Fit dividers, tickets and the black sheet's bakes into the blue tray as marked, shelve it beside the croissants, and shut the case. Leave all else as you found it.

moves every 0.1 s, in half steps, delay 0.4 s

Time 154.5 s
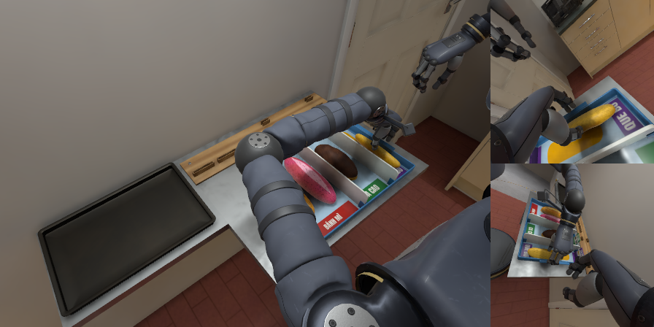C549 R619622423500600500401500488024t515527624i524566626m507566625r490540566l479539559e690602373 L592656404504600504420506440041t516478624i520421627m505424626r490460566l479461560e502607346

L496506495503500495500
L492510493505500491500
L491510492509500488500
L494512492509500488500
L496514495507500489500
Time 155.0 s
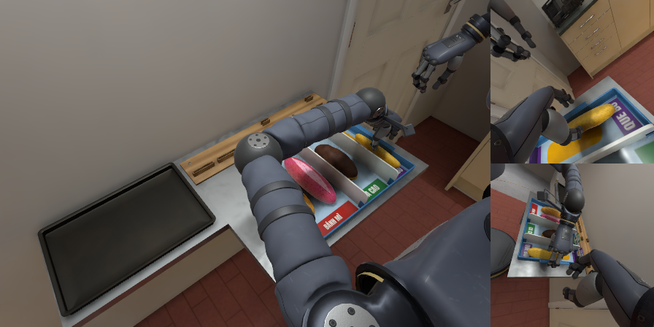C549 R619622423500600500401500488024t515527624i524566626m507566625r490540566l479539559e690602373 L592656404505600505420507440053t516478624i521409626m504410625r490460566l479461560e502607346

L499512498507500492500
L503508500503500495500
L504502502
L505498503498500501500
L505496503498500504500
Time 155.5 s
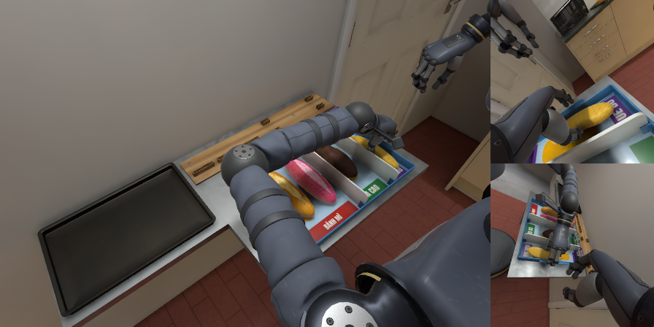C549 R619622423500600500401500488024t515527624i524566626m507566625r490540566l479539559e690602373 L590659403515598511421519441054t516478624i521409626m504409625r490460566l479461560e495612344

L505494503498500504500
L505492503498500504500
L505494503497500502500
L505494503497500502500
L505494503498500504500
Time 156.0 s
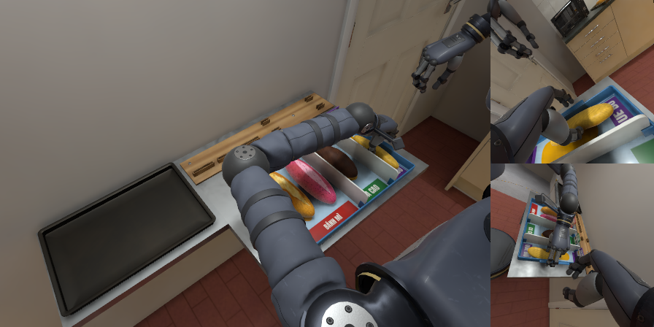C549 R619622423500600500401500488024t515527624i524566626m507566625r490540566l479539559e690602373 L592659403515598511421519441054t516479624i521409626m504409625r490460566l479461560e496613344

L505496503
L502498503498500501500
hold
hold
hold
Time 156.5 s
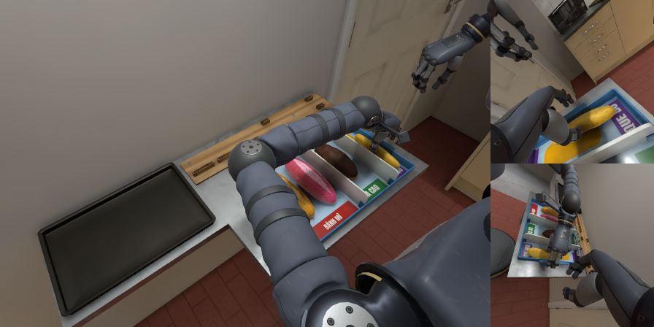C549 R619622423500600500401500488024t515527624i524566626m507566625r490540566l479539559e690602373 L593657404511599509421515441054t516479624i521409626m504409625r490460566l479461560e499610345

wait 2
L498502497502500499500
L495504494503498498500
L495504491503498495500
L497504487503500495500e484518492
L500504484503502495500e485528491
L503504485505500493500e484530490
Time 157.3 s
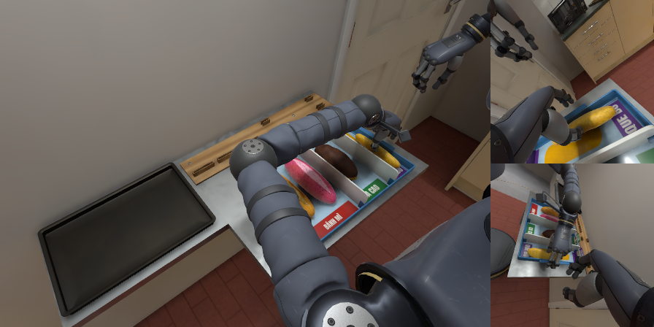C549 R619622423500600500401500488024t515527624i524566626m507566625r490540566l479539559e690602373 L593657404512599509421514441054t516478624i521409626m504409625r490460566l479461560e499610345

L503502485
L505502483503500495500
L504502486
L506502485502500496500
L506502485503500498500
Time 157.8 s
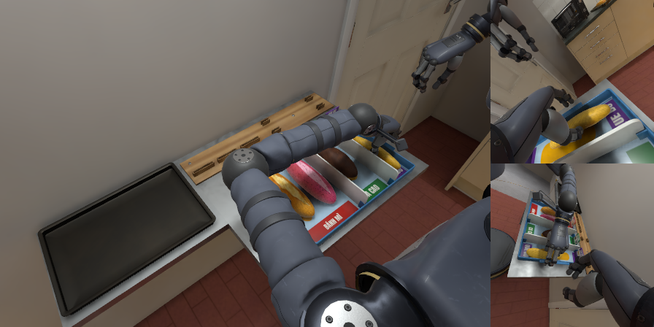C549 R619622423500600500401500488024t515527624i524566626m507566625r490540565l479539559e690602373 L593658401516598512422521441054t516478624i521409626m504409625r490460566l479461560e495615343

L506502485503500498500
L505500491
L506498498498500501500
L507496502497500502500
L505496503497500502500
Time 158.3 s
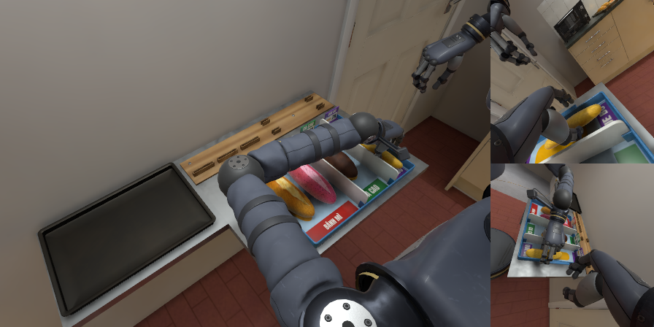C549 R619622423500600500401500488024t515527624i524566626m507566625r490540566l479539559e690602373 L594659397520597515423525442054t516478624i521409626m504409625r490460566l479461560e493618342

L504498502498500504500
L501498502
hold
hold
hold
